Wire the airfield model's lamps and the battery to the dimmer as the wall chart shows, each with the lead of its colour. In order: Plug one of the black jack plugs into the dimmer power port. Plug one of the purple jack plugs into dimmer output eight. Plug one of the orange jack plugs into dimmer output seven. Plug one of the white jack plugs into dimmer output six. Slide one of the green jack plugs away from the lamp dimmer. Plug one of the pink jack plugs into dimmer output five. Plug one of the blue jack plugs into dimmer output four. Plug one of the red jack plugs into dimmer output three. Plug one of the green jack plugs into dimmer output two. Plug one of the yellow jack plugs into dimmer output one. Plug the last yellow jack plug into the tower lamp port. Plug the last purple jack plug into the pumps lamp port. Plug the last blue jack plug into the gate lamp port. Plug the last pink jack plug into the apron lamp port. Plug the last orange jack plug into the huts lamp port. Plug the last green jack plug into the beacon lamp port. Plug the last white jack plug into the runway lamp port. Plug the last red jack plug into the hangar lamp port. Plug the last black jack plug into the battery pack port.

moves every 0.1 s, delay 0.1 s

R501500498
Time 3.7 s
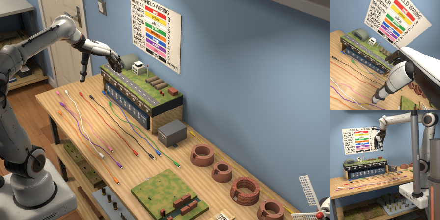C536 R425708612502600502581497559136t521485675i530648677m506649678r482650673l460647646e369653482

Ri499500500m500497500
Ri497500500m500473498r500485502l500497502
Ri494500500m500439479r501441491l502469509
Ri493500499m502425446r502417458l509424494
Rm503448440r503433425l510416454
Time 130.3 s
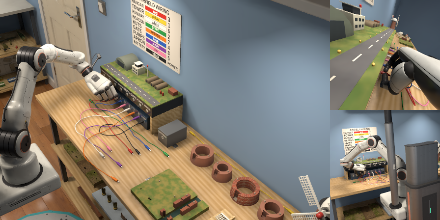C536 R431784670541591506557479421000t523553654i526578657m509564589r486561579l468559572e364686593

hold
R502501498t503509496i502490495
R499501496t500501500i500499500
R498501495499500500500t500499500i500501500
R499501496t499498500i499502500
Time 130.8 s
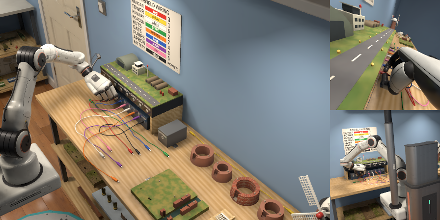C536 R431784670541591506557479421000t523552655i526578658m509564589r486561579l468559572e364686592

Rt499498500i499503500
Rt500497500i500503500
Rt501492499i499510499m500498506r500497504l501498504
Rt501493500m500497510r500496505
Rt501496500m500497511r500500507l501497508
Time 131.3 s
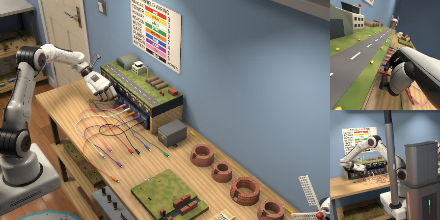C536 R430784669541591505557479421005t523547655i525584657m509563590r486560581l469559573e363686592

Rm499500509r500499505l500499505
R499497495500499500500m499501506l500500504
R494492492500497501500r500500503l501500502
R490489491500494501500m500501502r500500503l501500502
R489491491501490502500i500499500r500500503l501500502
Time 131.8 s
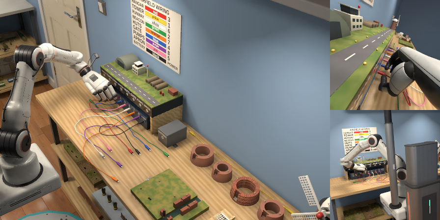C536 R428782668540591507560479422011t524543655i525590657m509561604r486558589l469556581e362684590

R489494493501486503500r500500503l501500502
R489495495500483503500m500500501r500500503
R487497498500482503500l500499502
R486499500500483504500
R487500501500483504500
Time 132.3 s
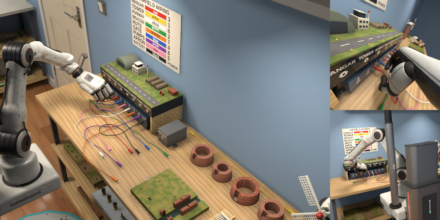C536 R420780667532593518580484443011t524543655i525590657m509562605r486557594l470555585e358674577

R487501501500482504500
R487502502500483504500
R488502503500483503500
R489502503500483503500
R489502503499483504500
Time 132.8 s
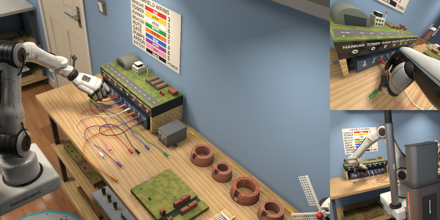C536 R411781670519595525595489472011t524543655i525590657m509562605r486558594l469555585e355668566

R489503504499482504500
R489503505499482504500
R489504505499483503500
R488504505499483503500
R489506504499483503500
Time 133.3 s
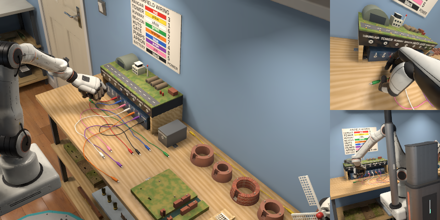C536 R403783673504596526600494506011t524543655i525590657m509562605r486558594l469555585e354665559

R490506504498482503500
R492508504498484503500
R494509503499486503500
R498510501499489502500
R501511499499494501500
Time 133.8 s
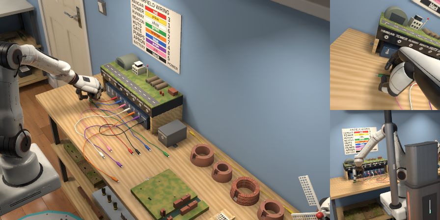C536 R397786676493597522594499535011t524543655i525590657m509562605r486558594l469555585e355665556

R501509498500497501500
R501505498
hold
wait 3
R503500499
hold
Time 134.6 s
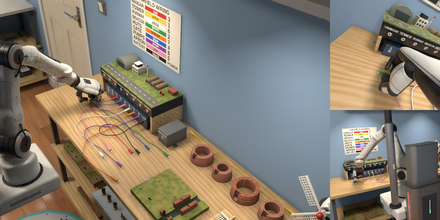C536 R396789676491597521592500539011t524543655i525590657m509562605r486558594l469555585e355665558

hold
hold
R504503499t500505500i500495500
R506506499499500500500
R505510499i500495500
R503511499t501502500i501494500
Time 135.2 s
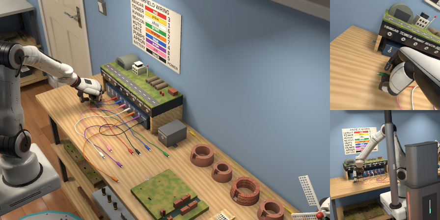C536 R398790676491597521592500539006t524547655i525587657m509562605r486558594l469555585e356666559

R502509498t500502500i501494500
R502505498t500503500i501494500
Rt500503500i501494500
R501502498t500499500i500499500
Rt501505498i501494497m500500498r500500498l501501498
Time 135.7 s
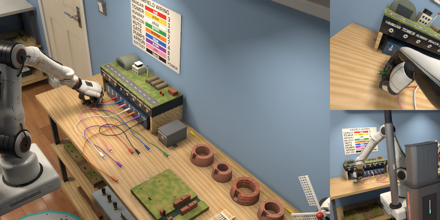C536 R398794676491597520592500539000t524550655i526579657m509562605r486558594l469555585e357666561

Rt501511495i501489494m500499495r500500496l501501496
Rt501514494i502486493r500500496
Rt501514494m500500495r500500496l501501496
Rm500500495r500500496l501501496
R502499499t501513494i502489494m500500496r500500496
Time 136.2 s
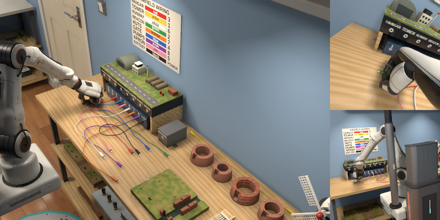C536 R398794676491597520592500539000t525551654i526577656m509561600r486558589l470556581e357666561

R502494499t501512495m500500496r500501496l500501497
R502490499501501500500t501511495i502490495m500500496r500501496l500501497
R502489498501504500500t501510496i502491496m500500496r499501496l500501497
R501490498501508499500t500508497i501493497m500501496r499501496l500501497
R501491498502512498500l500501497
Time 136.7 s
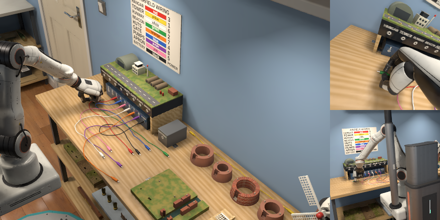C536 R398790676492597521593500537000t525551655i526577657m509561593r486558583l470558575e356666559

R502492497502514498500t501509496i502491495m500502498r500502498
R503492496502516498500t501510496i502490495
R503493496502516498500t501510495r500502499
R504493496502517497500
R505494495502517497500
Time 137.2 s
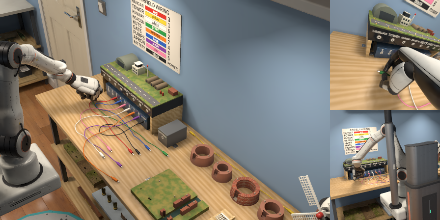C536 R399786675500597526599496513000t525552655i526577657m509563589r486560580l469559572e354666559

R506495495501517497500
R507496495501517497500
R508497494501517497500
R508498494501517497500
R508499494501517497500
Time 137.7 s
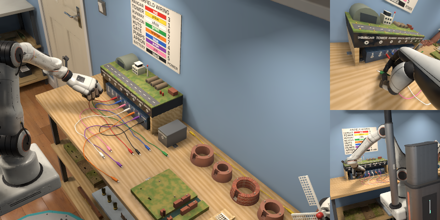C536 R402782673514595527598491481000t525552655i526577657m509564589r486561579l469559572e352667565

R508500494500517497500
R509500494500517496500
R509501495500516496500
R509501496499516497500
R510502496499517497500
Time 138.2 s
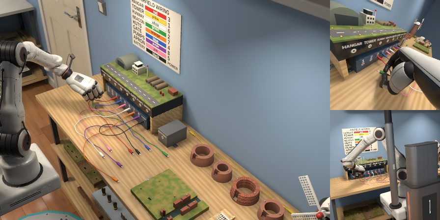C536 R406781670528593522586486450000t525552655i526577657m509564589r486561579l469559572e353672574

R510503497499517496500
R509504498499516496500
R508505500500513497500
R507505501500510498500
R507506502499507499500
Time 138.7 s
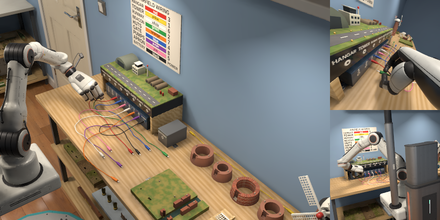C536 R411782669540591510563481425000t525552655i526577657m509564589r486561579l469559572e355680587

R506505501499503499500
R504503499500501499500
Rt501508496i502491495m500501499
Rt500506498i501494497
R502500498500499500500t500505498i501495497
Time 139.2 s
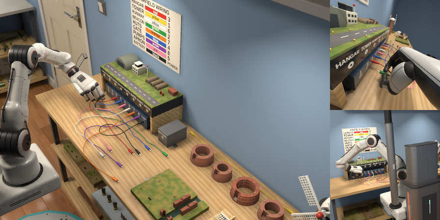C536 R413784670542591507557479421000t525552655i526577657m509564589r486561579l469559572e356684591

Rm500499501l500500501
Rr499500501
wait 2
R501500498
R500500498
hold
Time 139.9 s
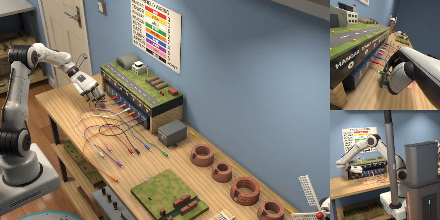C536 R413784670542591507558479421000t524551655i526577657m509563589r485561580l468559573e356683591

hold
hold
R504500499499502502500
R507500501498504503500
R509500503496505504500
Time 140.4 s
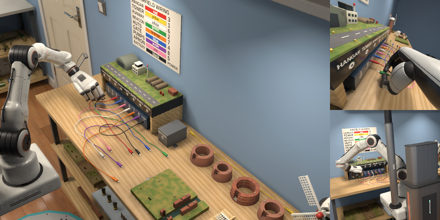C536 R413784670541591506557480421000t524551655i526577657m509563589r485561580l468559573e356684591

R510500505495506505500
R511500505495507506500i501494497
R511501503496507505500t501506497i501493496r500500499
R510500503496506504500t501507497
R509501502497505504500t501508496i502492495l501500499
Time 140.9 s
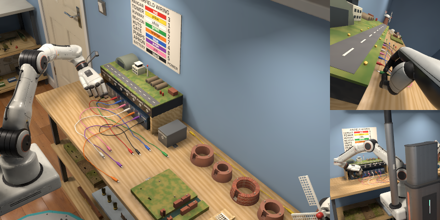C536 R418784673531595492548478415000t524552655i526577657m509563589r485561580l468559573e362693600

R508502500498503503500t501509496i502491495m500501500r500501499
R507501499t501510496i502490495
R506500498t501509496i501491495
R505500497t500506498i500494497m500500499
R504501496t500505498i500495497
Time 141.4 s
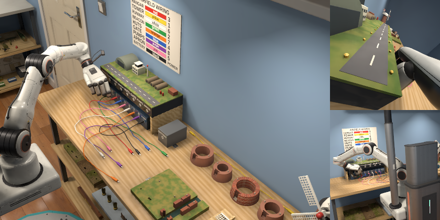C536 R421784675527596489545477414000t525552655i527577657m509564589r486561579l469559572e366701604

R503500496m500499500l501500501
R503500495m500500501r500500501
hold
Ri501494497m500500501
Rt502506497i502493496r500500499
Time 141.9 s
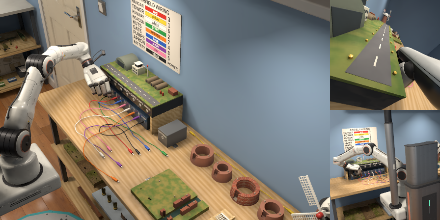C536 R421784676527596489545477414000t523552655i526577658m509564590r486561580l469559573e366701605

Rt502509496i502491495
R503500496t503514494i503486492m500500501r500499500
R504500497t503519490i503482488
R504500496t504520490i503481488m500500499r499500500
R504501495r499501499
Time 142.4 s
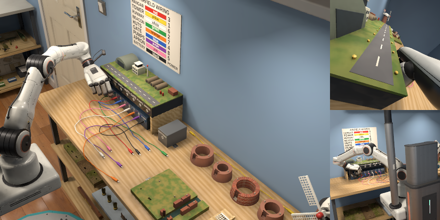C536 R422784677527596489545477414000t524552655i528577657m509564591r486560580l469559573e366702605

R505501495l500500499
R505501495
R506501495
R506502496
hold
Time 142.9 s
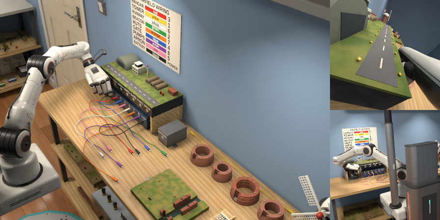C536 R423784677527596489545478414000t522553655i526577658m509564589r485561580l468559572e367703606

hold
hold
R506500495
R507500495
R508500496
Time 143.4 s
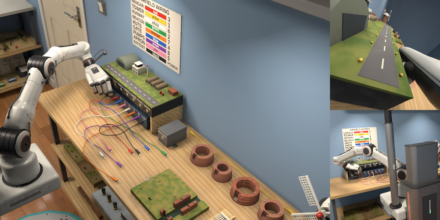C536 R423784678527596489545478413000t522553654i526577658m509564589r485561580l468559572e367704606

hold
R507501496
R506501495
hold
hold
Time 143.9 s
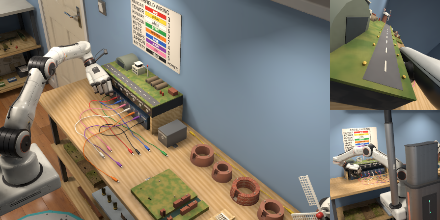C536 R424784679527596490544479413000t522553655i526578658m509564589r485561580l468559572e367705607

R503501491t505514493i503484490
R500501489t502505498i501494497
Rt499500500i499501500
Rt498499499i498502500
R500501492t499498499i499503500
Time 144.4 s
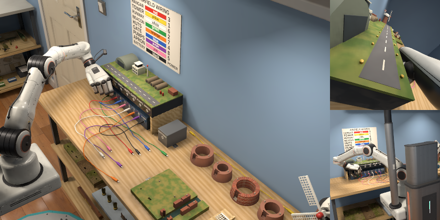C536 R424784678527596489545478414000t522552655i527578658m509564589r485561580l468559572e367703606

Rt499498499i499503500
Rt500494500i498507500m500499502r500499502l500499502
Rt501491500i498510499m500499508r500500505
Rt502494500i499508499m500499508r500498505l501497507
R500500493t502498500m500500509r501496506l501499504
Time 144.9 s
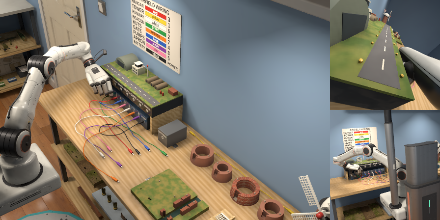C536 R423784677527596489545477414010t522544654i525588657m509562595r485560583l468558574e367703606

Ri500500499m499500508r501497506l502498507
Rr500498505l501499506
Rl501498504
Rm500500502r500500503l500500502
R498493491
